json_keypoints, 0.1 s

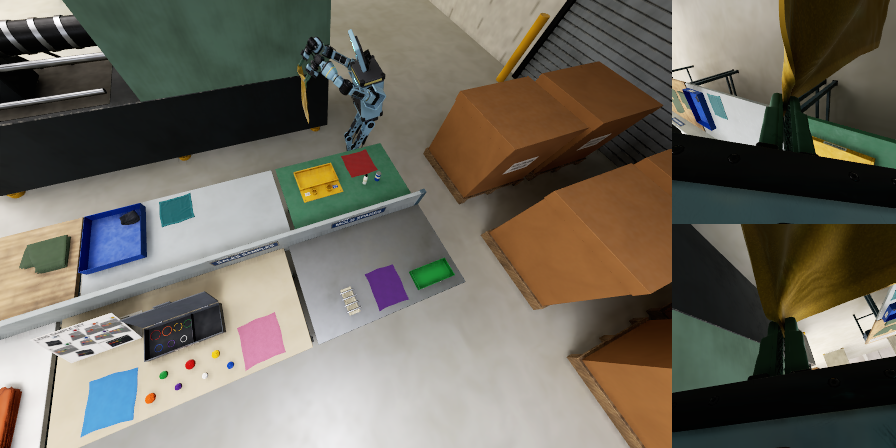R 634 -185 568, 62 0 -79, 14 98 11, 4. L 633 65 567, 61 -1 -79, -76 26 -59, 5. Base. Camera 1005 2109 1829, -17 -41 -90, -96 27 6
{"right": {"points": [560.5, -185.1, 663.0, 632.7, -196.7, 567.1, 636.0, -172.7, 569.8]}, "left": {"points": [559.3, 66.1, 661.6, 623.2, 68.0, 559.3, 642.0, 61.7, 573.9]}, "base": [0.0, 0.0, 0.000]}

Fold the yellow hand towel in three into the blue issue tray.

{"right": {"points": [558.3, -185.5, 663.8, 630.5, -197.7, 567.9, 634.1, -172.0, 570.9]}, "left": {"points": [557.3, 65.8, 662.4, 620.6, 68.1, 559.7, 640.6, 61.4, 575.2]}, "base": [26.1, 0.0, 0.046]}
